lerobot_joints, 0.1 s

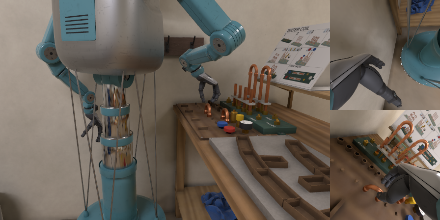R joints 14 46 -58 114 -1 -93 112, 329 -297 848, 0 0 -100, 61 -79 0, 26, tips 15 26 124, 21 67 125, 4 67 125. L joints -26 15 -15 74 5 -37 17, 71 255 622, -52 0 -85, -85 0 52, 96, tips 15 12 123, 21 -106 124, 4 -106 125. Torso joints 437. Base. Camera -720 -690 1078, 83 50 -25, 52 -85 0
{"right_j1.pos": 13.9, "right_j2.pos": 46.3, "right_j3.pos": -58.4, "right_j4.pos": 113.6, "right_j5.pos": -1.4, "right_j6.pos": -92.9, "right_j7.pos": 112.4, "right_grip.pos": 27, "right_thumb_x.pos": 14.9, "right_thumb_y.pos": 26.2, "right_thumb_z.pos": 124.0, "right_index_x.pos": 20.8, "right_index_y.pos": 67.3, "right_index_z.pos": 124.8, "right_middle_x.pos": 4.3, "right_middle_y.pos": 67.3, "right_middle_z.pos": 124.9, "left_j1.pos": -26.2, "left_j2.pos": 14.6, "left_j3.pos": -15.1, "left_j4.pos": 74.2, "left_j5.pos": 4.9, "left_j6.pos": -37.4, "left_j7.pos": 16.8, "left_grip.pos": 100, "left_thumb_x.pos": 15.1, "left_thumb_y.pos": 12.0, "left_thumb_z.pos": 123.1, "left_index_x.pos": 21.2, "left_index_y.pos": -105.7, "left_index_z.pos": 124.2, "left_middle_x.pos": 4.1, "left_middle_y.pos": -106.2, "left_middle_z.pos": 125.3, "t1.pos": 437.2, "forward.pos": 0.0, "left.pos": 0.0, "turn_left.pos": 0.0}

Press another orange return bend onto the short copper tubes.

{"right_j1.pos": 13.8, "right_j2.pos": 46.2, "right_j3.pos": -58.5, "right_j4.pos": 113.4, "right_j5.pos": -1.5, "right_j6.pos": -92.7, "right_j7.pos": 112.5, "right_grip.pos": 27, "right_thumb_x.pos": 15.0, "right_thumb_y.pos": 26.4, "right_thumb_z.pos": 124.0, "right_index_x.pos": 20.8, "right_index_y.pos": 67.4, "right_index_z.pos": 124.8, "right_middle_x.pos": 4.3, "right_middle_y.pos": 67.4, "right_middle_z.pos": 124.9, "left_j1.pos": -26.2, "left_j2.pos": 14.6, "left_j3.pos": -15.1, "left_j4.pos": 74.2, "left_j5.pos": 5.0, "left_j6.pos": -37.4, "left_j7.pos": 16.8, "left_grip.pos": 100, "left_thumb_x.pos": 15.1, "left_thumb_y.pos": 12.0, "left_thumb_z.pos": 123.1, "left_index_x.pos": 21.2, "left_index_y.pos": -105.7, "left_index_z.pos": 124.2, "left_middle_x.pos": 4.1, "left_middle_y.pos": -106.2, "left_middle_z.pos": 125.3, "t1.pos": 437.2, "forward.pos": -0.2, "left.pos": 0.0, "turn_left.pos": 0.0}
